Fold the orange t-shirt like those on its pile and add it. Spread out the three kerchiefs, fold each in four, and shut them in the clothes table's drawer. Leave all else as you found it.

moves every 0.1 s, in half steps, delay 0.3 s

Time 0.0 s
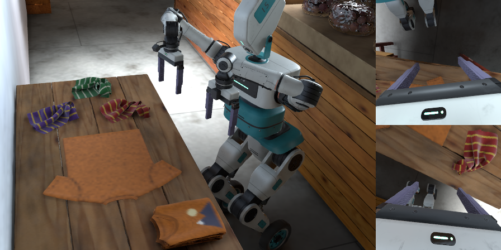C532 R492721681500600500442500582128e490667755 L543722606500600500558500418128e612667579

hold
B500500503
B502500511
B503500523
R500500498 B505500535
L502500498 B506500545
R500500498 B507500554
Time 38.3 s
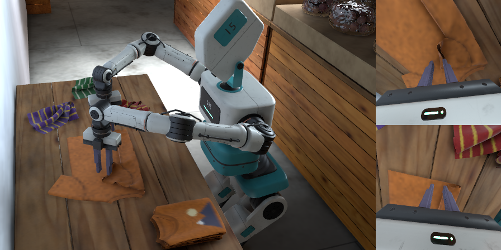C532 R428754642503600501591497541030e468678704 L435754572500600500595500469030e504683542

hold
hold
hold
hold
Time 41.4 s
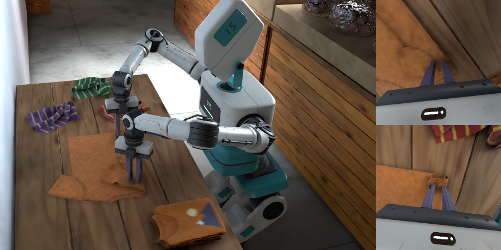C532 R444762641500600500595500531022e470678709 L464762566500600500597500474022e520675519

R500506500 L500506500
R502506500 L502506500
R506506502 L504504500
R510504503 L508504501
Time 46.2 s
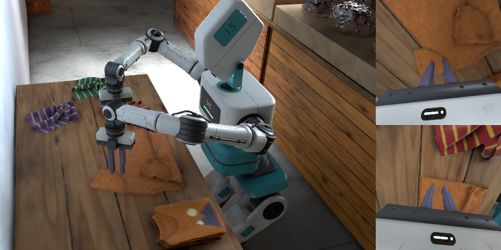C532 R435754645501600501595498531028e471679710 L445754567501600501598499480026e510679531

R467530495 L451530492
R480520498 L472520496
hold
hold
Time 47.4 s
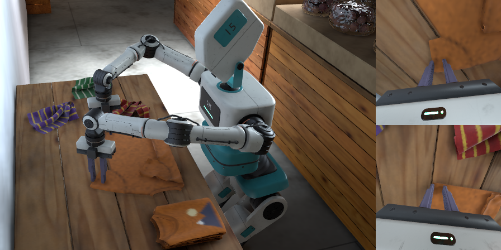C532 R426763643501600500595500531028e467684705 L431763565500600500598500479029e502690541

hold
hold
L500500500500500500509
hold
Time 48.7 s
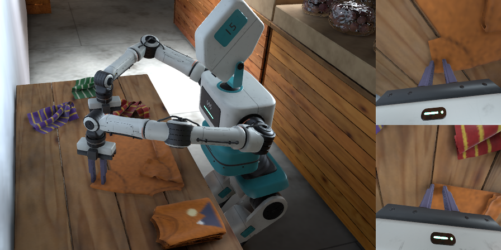C532 R426763643500600500595501531028e467684705 L431763565499600500598501479028e502690541

R500508500500500500500
L500508500500500498500
hold
hold
R500508500500500500496 L500508500500500500495
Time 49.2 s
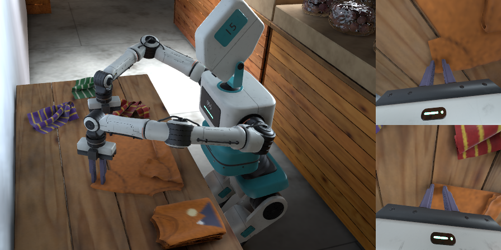C532 R426764643500600500595500531024e467684705 L431763564499600500598501479024e502690541

R502508500 L502508500
R504508502500500500495 L504508500500500498496
R504508502 L506508500
R504508502500500500496 L506508500500500498496
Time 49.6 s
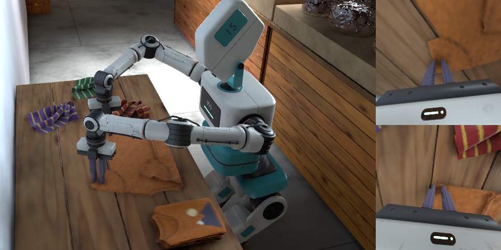C532 R426763643500600500595500531020e467684705 L431763565499600500598501479019e502690541

hold
R504508504500500498497 L506508498500500500497
R506508504
R506508504500500500495 L506508498500500498495
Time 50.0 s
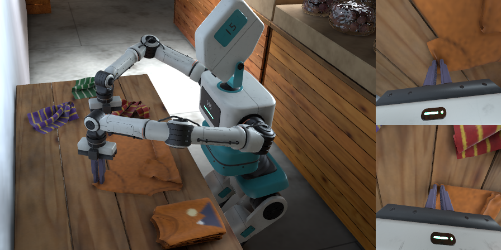C532 R426763643499600500595501531011e467684705 L432763564499600500598501479012e503690540

L506508500
R504508504 L506508500
R506510504 L506508500
L506508500
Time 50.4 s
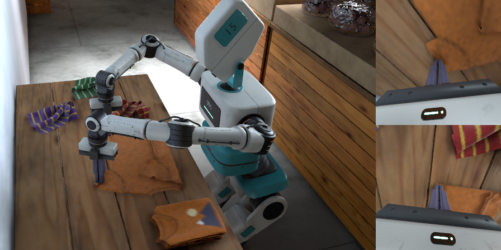C532 R427763643499600499595501531001e467684706 L433763564499600500598501479004e503689539

hold
R504508502
hold
hold
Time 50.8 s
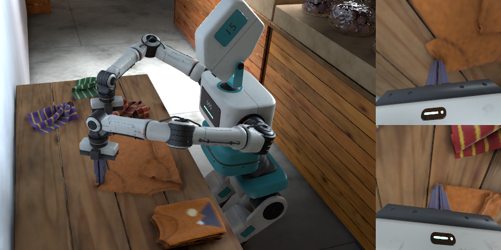C532 R428763643499600499595501531001e467684707 L433763564499600500598501479004e504689538

hold
R504498504500500500500 L506486500500492500500
R504488504500500502500 L508466499500486500500
R504482502498500504500 L508456501502484502500
R506482502498500504500 L510460505502484502500
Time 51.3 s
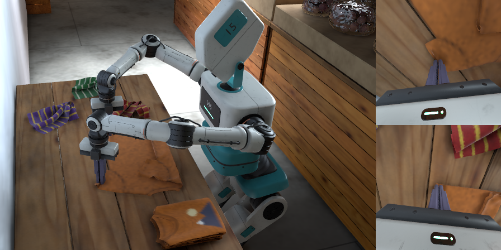C532 R428763644499600499595501531001e468684707 L434763564499600500598501481004e504688537

R506484502498500506500 L512464505500484502500
R506484504498500506500 L514464505500486502500
R508484503498500504500 L519466507500486502500
R512486503498500504500 L523468508500486502500
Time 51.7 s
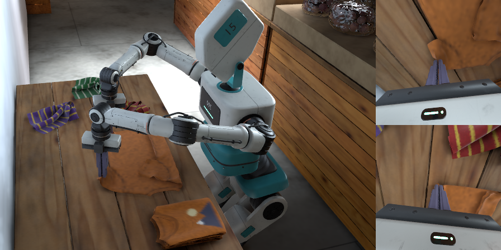C532 R429759644495600498595505531001e470682710 L436754565497600500600503493004e507682535

R512488505498500504500 L525472508502486502500
R512488505498500504500 L527474510502486502500
R514488505500500504500 L529474510500486502500
R514488505500500504500 L531476510500486502500
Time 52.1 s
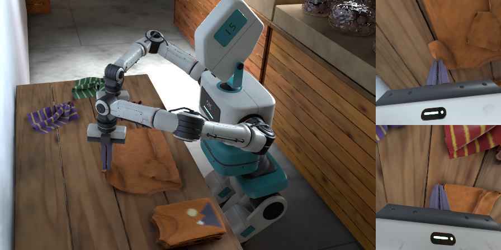C532 R431757645492600497595509531001e471681713 L440747566495600500600505502004e510678533

R514490505498500504500 L531478510500486502500
R516492505498500504500 L533482509500486502500e523472488
R517494507498500504500 L533484511500486502500e525472488
R517494507498500504500 L535486511502486502500e523478488
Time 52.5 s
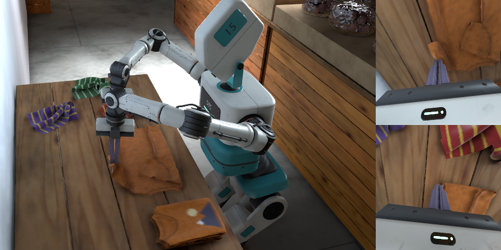C532 R435754646488599496594513531001e474680717 L447741569493600500599507514004e516671529

R517494507498500504500 L535488511502488502500
R519494507498500504500 L535488511500488502500
R519496507500500504500 L537492513500486502500
R517498507500500504500 L537496513502486502500
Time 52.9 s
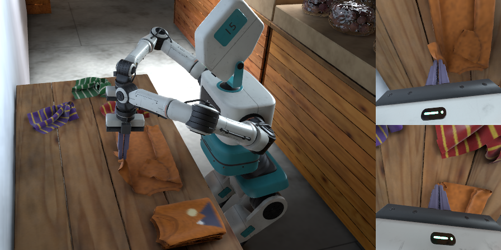C532 R438752647485599495594516531001e476680721 L455738571491600500597509524004e521666526

R516500505498500504500 L537500511502486502500
R519500507498500504500 L537500511500486502500
R519500507498500504500 L537502513500486502500
R519502507498500504500e513498515 L537504513500486500500
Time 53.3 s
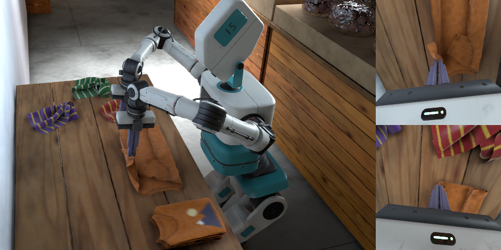C532 R442752649481598494593520530001e479680724 L463737574488599499593511534004e526663524

R519502507498500504500 L535506511502486502500
R517504507498500504500 L535508511502486502500
R517506507498500504500 L535514511500486502500e516484501
R517506507500500504500 L533518511500486502500e514484505
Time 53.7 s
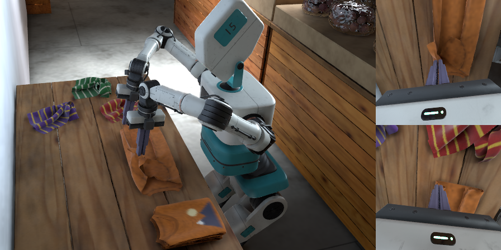C532 R446752650478597493592523530001e481680728 L471738577487599498589513544004e530660523

R516508505500500504500 L533520511500486502500
R514510505498500504500 L531522510502486502500
R514510505498500504500 L529524510502484502500
R512512505498500506500 L527526508500484502500
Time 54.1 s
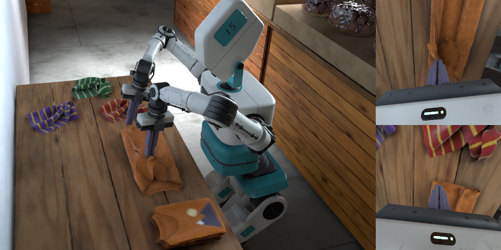C532 R450753651475596492592526530001e483681730 L477741579485599497584514552004e532657523

R510514505498500506500 L525530506500484502500
R510514503498500504500 L521534506500484504500
R508516503498500504500 L517536507500484504500
R506516504498500506500 L512536505500484502500
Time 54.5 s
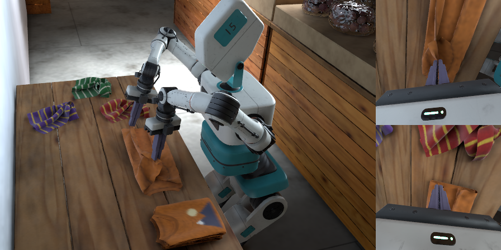C532 R453756653470595491590531530001e485684733 L484747581484599496576515563004e533655525

R504516502498500506500 L508538503502484502500
R504516500498500504500 L506536502502486504500e491496517
R502510500498500502500 L504522500500492502500
hold
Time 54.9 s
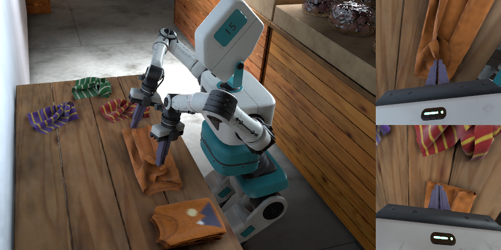C532 R454759653467594489589535529001e485686734 L487755582482598494568517572004e531655528

L500500500
hold
hold
hold
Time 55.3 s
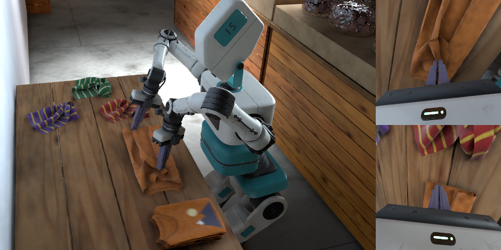C532 R455760653466593489589536529001e486687735 L487758582482598493565517574004e530654529

hold
R500500500502500496510 L500502500502500498510
R502498500505500490519 L502502502504500494516
R504498500505498488500 L502502502503500492500
R504500502505498488516 L502502502503500492507
R504500502505500486500 L502502504503500492500
R504500500505500484500e491486485 L504504504505500490500
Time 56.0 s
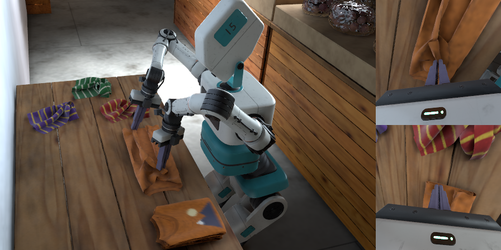C532 R455760653470595491590531530016e484686733 L488758582485599495565514574020e530656528

R506500502505500486500 L504504504503500490500
R510500503505500488500 L507502509501500492500
R518502505503500490500 L515502517502500494500
R525502508503500490500 L520502523502500496500
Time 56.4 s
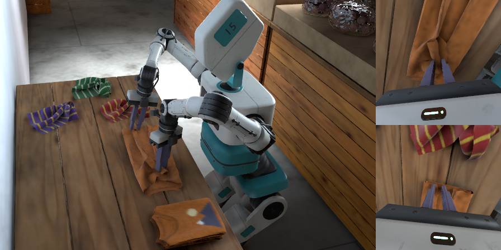C532 R456760653480598494593521531021e483684731 L488759583491600497566508574022e528658527

R529500508503500492500 L524502526502500496500
R529500508503500492500 L524500526502500494500
R523500506501498492500 L520500519502502494500
R512500503501496492504 L511498511502504496503
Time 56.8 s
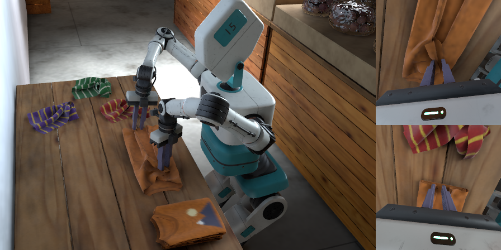C532 R460760655489599497594511532021e482683730 L492759587496600499567504574022e526658529

R506490502504490494500 L506490506502510498500
R500476502504482494506 L502478502502518500506
R496460504502478496500 L500464498500522500500
R494450504502478496500 L498454494500522500508
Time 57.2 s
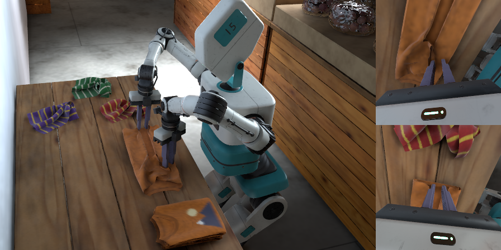C532 R464760656494600498594506533021e482683730 L495759591499600500568501574022e525659530

R490442505502480496500e506480496 L497444492500522500500
R488440503502480496500e505474492 L495442490500520500500
R492462503502488498500 L498464494
R496488500502496500503 L500490498500504498500
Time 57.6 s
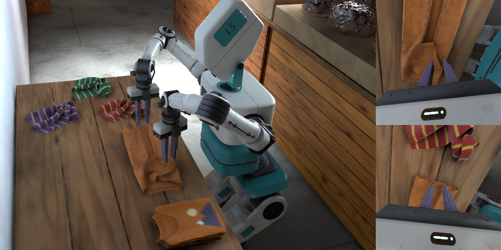C532 R463751657498600499587502549027e483680730 L495751590499600501579500561030e529658526

L500500500
R500500500500500500500
hold
hold
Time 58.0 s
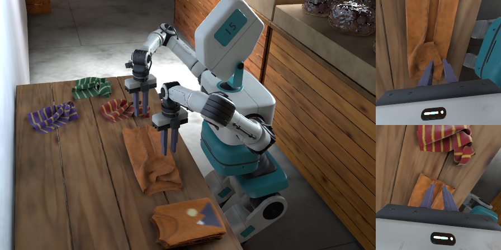C532 R462744657500600500583500555027e484678729 L495744589500600501584500555030e530658525

hold
R508510473504510502518 L491510465498508500521
R518518446510518505536 L485518431498518500540e522522454
R521520438512520505500 L484522419500520500540
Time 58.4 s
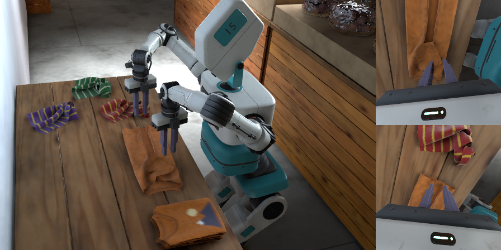C532 R462744657500600500583500555030e484678729 L495744589500600501584500555030e530658525

R518520446510522505518 L484520429500520500540
R515522459508522505500 L485520443498520500540
R511522467508520505511 L488522455498520500540
R506522479508518503500 L494522470498518500535
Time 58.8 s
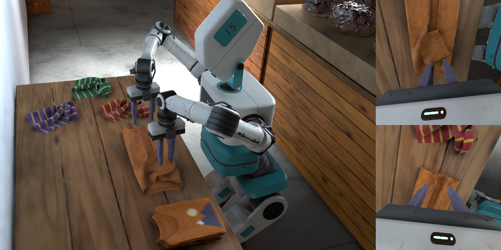C532 R466748647497600508590499544076e478673718 L492748575500600500590500544038e534662517

R503522492506514504500e491490467 L497522486500514500500
R502522498e495498482 L498522496
R500522500500502500500e495504492 L500524498
R500526500 L500524500
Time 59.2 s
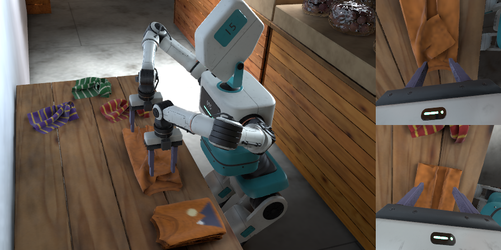C532 R468753641495599516596500529096e473668703 L490753567500600500595500530070e536668510

R500526500 L500524500
R500524500 L500524500
R500522500 L500524500
R500514500 L500514500
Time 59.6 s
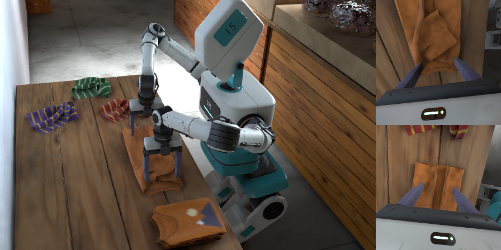C532 R468759641495599516596500528096e472670701 L490758567500600500596500529105e534670510

hold
hold
hold
R500500500 L500500502500502500500
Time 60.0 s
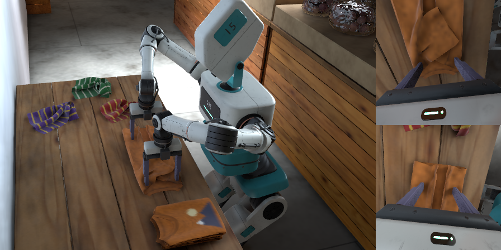C532 R468762641495599516596500528096e471671701 L490762567500600500596500529105e533672510

R502502502 L500502502
R502504502 L502504502
R500504500 L502504500
R500504500 L500504500
R500506502 L500506500
R500506502
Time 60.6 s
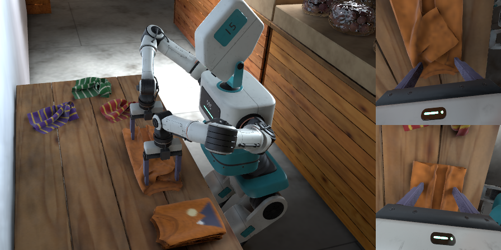C532 R468762641495599516596500528096e471671701 L490762567500600500596500528105e533672510

R500506502 L500504500
R494506502502498500500 L500504502
R486506501502494500500 L500504506500494500500
R478506502500490500500 L503504508500490500500
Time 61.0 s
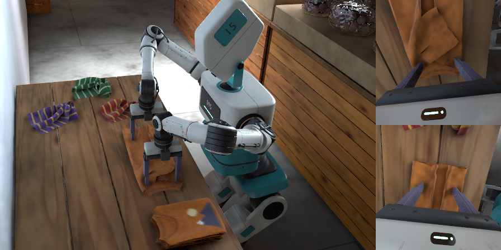C532 R468763641495599516596500528096e471671701 L490763567500600500596500529104e533672510

R474504502500488500500 L503502508500490500500
R472504500500488500500 L503502510500490500500
R470504498500488500500 L505504512500486502500
R468504497500486500500 L505504512500484502500
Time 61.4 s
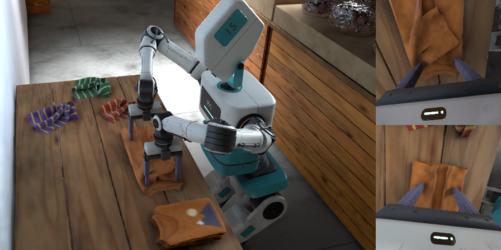C532 R465763641494599516594500533095e470672701 L490763568500600500594500533104e532672511

R465504495502484502500 L505504512500486500500
R465504495502484502500 L505504514500486500500
R465504495500484500500 L505504514500484500500
R463502493500484500500 L505504516500482500500
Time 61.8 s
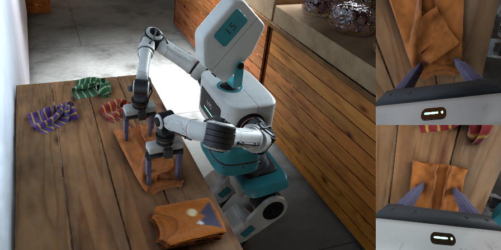C532 R459763640493599515590500543095e469674701 L491763570499600500591501542104e531671512

R461504489500482500500 L505504516500480500500
R463504487500480500500 L507504515500480500500
R463502487500480500500 L507502515500480502500
R463502485500480502500 L505502516500482502500
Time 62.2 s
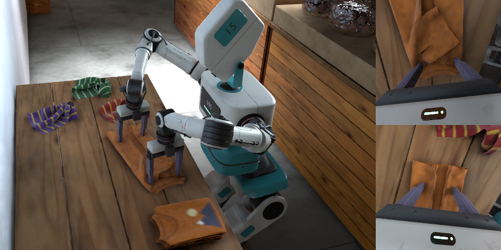C532 R452762639491598515586500552095e469675700 L492763573500600500586500551104e530670514

R465504483500480502500 L505504516500482500500
R466504481500480500500 L505504518500480500500
R466504479500480500500 L505504518500478500500
R466504477500480500500 L507504517500478500500
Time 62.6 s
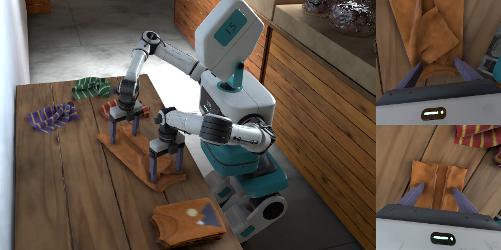C532 R444763635489598513576500565095e467678697 L494763576499600500577501564104e529668517

R468504474500478500500 L507504517500478500500
R468504470500478500500 L507504517500478500500
R469504468500478502500 L507504517500478502500
R471504468500476502500 L508504519500478502500
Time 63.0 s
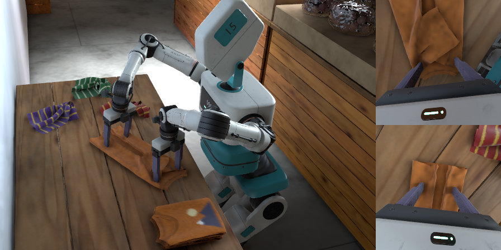C532 R437763631487599512565500576095e465679693 L495763580500600500565500576104e527666520

R473504468500476500500 L508504519500478500500
R477504466500478500500 L507504517500478500500
R479504466500478500500 L505502516500478500500
R481506463500478500500 L507504517500478500500
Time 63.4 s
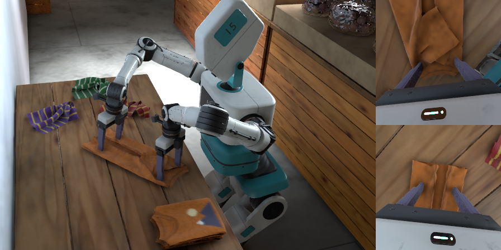C532 R431763624485598509551500586095e463681687 L497763584499600500552501585104e526664523

R483506461500478500500 L508504519500478500500
R485504461498476500500 L508504519500478500500
R489506461498476500500 L507504517500478500500
R491506461500478502500 L507504517500478500500
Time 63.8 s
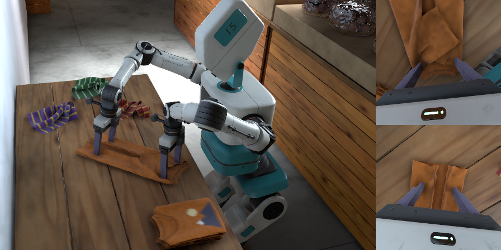C532 R426763617484598507537499593095e462683680 L498763588499600500537500593104e525662526

R493506458500478502500 L507504517500478500500
R495506458500480500500 L507504515500478500500
R497506462500480500500 L507504515500480500500
R501506462500480500500 L507504515500480498500
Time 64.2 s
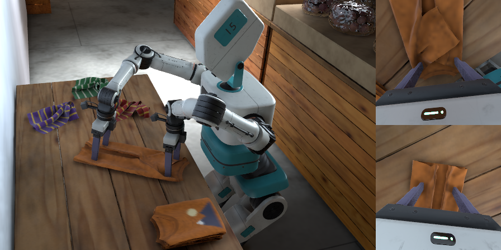C532 R424763609483598504523500597095e462685676 L499763591499600500524500597104e524660529

R503506462500480500500 L507504515500480498500
R505508461500480500500 L505504516500480500500
R505508463500480500500 L505504516500482500500
R507506463500480498500 L507504515500482500500
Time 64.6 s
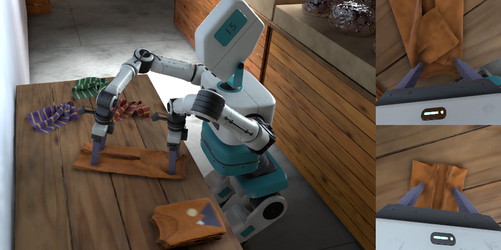C532 R424763600482598501507500600095e462687668 L501763595500600500507500600104e523658534

R509508465500482498500 L507504515500482500500
R511508467500484500500 L507504513500482500500
R514508469500484500500 L505504512500484498500
R512506469500484500500 L505504512500486498500
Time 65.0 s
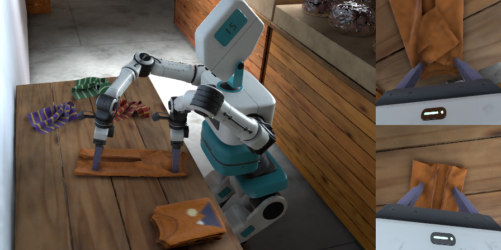C532 R425763593483599499492500600095e463688663 L502763598499600500493500600104e523656538

R514508471500484500500 L505504514500486500500
R514508473500484500500 L505504512500486500500
R514508477500486500500 L505504510500486500500
R512508479500488500500 L503504510500488500500
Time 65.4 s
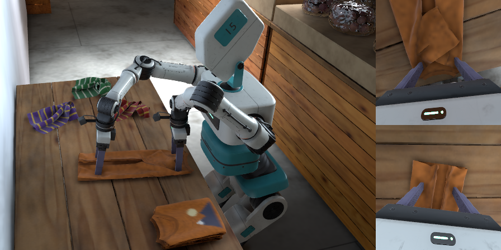C532 R427763586483598497481500598095e464689659 L503763601499600500481500598104e523654542

R512508479500488498500 L505504510500490498500
R511508481500492498500 L503504508500492498500
R507508489
R504508496500498500500 L500504502500498500500
